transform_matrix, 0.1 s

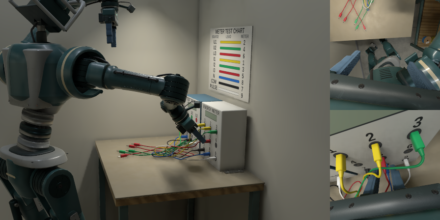R 504 -402 110, 54 -40 -74, -61 -79 -2, 26. L 256 -132 507, -8 -12 -99, -76 -63 14, 110. Base. Camera -770 -1243 520, 76 62 -19, 63 -77 1
right matrix: 0.581 -0.611 0.538 0.504 -0.461 -0.791 -0.401 -0.402 0.671 -0.015 -0.742 0.110; gripper: 0.026
left matrix: 0.645 -0.761 -0.076 0.256 -0.763 -0.634 -0.123 -0.132 0.046 0.137 -0.989 0.507; gripper: 0.110
base: 0.000 0.000 0.000

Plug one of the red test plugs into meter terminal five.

right matrix: 0.581 -0.612 0.536 0.503 -0.462 -0.791 -0.401 -0.401 0.670 -0.015 -0.742 0.110
left matrix: 0.645 -0.761 -0.076 0.257 -0.763 -0.634 -0.123 -0.132 0.045 0.137 -0.989 0.507
